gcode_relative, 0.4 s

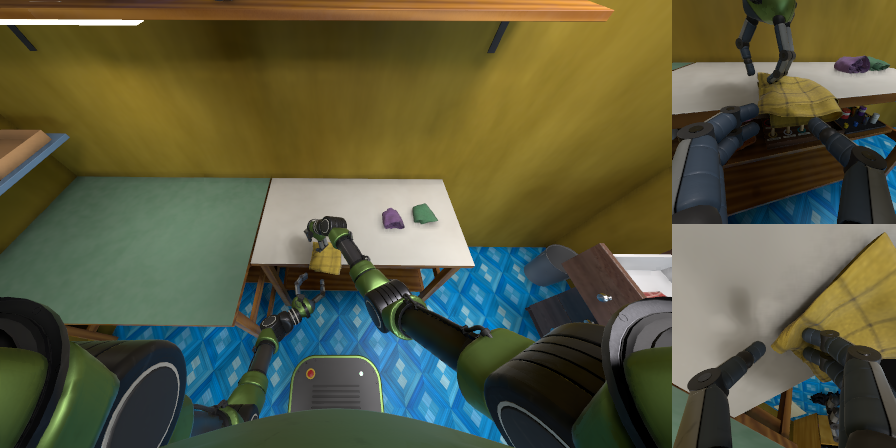R 621 95 36, 4 15 -99, -65 -75 -14, 40, tips 0 -29 146, 12 28 146, -12 28 146. L 458 94 14, 95 -28 -10, -29 -96 -6, 54, tips 0 36 146, 12 -35 146, -12 -35 146. Base. Head 0 54. Camera 106 1 907, 58 0 -81, 0 -100 0

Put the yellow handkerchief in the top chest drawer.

T1 G91 G1 X4.1 Y5.8 Z2.5 A2.3 B-2.4 C0.0 S40.5
T2 G91 G1 X-0.4 Y0.5 Z-2.5 A14.1 B-2.5 C-3.8 S54.4
